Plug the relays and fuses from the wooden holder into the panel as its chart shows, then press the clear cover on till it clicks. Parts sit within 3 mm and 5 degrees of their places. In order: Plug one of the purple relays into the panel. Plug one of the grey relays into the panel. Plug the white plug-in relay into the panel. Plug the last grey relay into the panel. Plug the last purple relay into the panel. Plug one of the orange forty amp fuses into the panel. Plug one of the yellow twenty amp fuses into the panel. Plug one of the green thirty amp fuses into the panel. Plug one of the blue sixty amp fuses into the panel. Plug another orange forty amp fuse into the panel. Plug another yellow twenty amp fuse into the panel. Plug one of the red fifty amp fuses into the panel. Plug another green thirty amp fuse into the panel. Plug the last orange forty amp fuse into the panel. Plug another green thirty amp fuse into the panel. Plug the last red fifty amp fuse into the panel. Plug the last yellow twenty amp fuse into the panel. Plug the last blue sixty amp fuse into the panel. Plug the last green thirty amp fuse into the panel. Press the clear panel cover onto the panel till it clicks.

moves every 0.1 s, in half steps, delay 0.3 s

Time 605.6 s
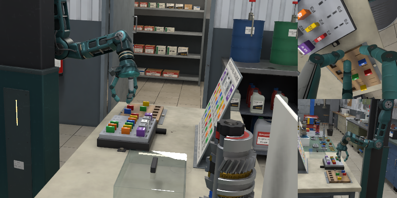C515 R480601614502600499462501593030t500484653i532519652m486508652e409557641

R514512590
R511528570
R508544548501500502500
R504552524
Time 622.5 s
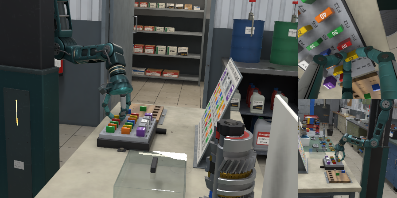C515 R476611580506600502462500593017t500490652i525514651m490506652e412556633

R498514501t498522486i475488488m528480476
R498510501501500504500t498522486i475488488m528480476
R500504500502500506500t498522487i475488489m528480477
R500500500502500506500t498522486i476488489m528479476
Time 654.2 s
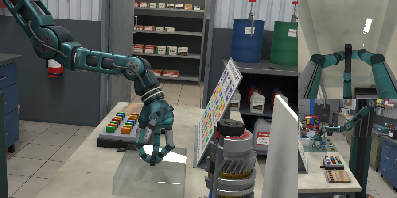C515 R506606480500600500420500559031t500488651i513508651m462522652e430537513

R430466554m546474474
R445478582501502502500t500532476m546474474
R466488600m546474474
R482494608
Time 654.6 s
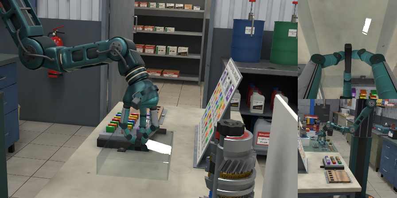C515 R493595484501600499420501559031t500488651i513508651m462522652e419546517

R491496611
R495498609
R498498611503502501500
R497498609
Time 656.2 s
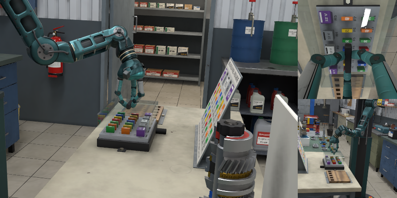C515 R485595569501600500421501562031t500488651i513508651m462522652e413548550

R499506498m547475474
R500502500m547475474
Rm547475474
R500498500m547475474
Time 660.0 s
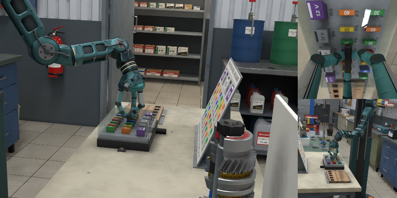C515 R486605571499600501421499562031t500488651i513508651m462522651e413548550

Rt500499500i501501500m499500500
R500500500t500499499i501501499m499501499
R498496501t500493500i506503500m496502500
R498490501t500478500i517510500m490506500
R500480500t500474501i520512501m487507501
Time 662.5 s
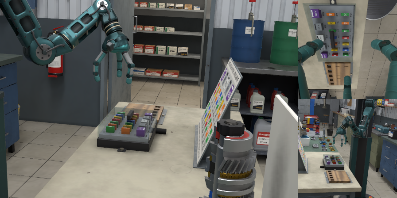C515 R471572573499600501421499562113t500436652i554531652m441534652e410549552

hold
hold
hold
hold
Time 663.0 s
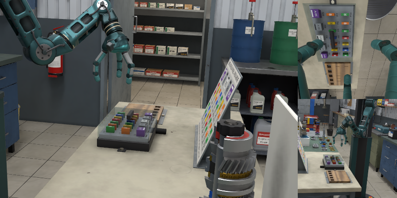C515 R471572573499600501421499562110t500436652i554531652m445532652e410549552

done
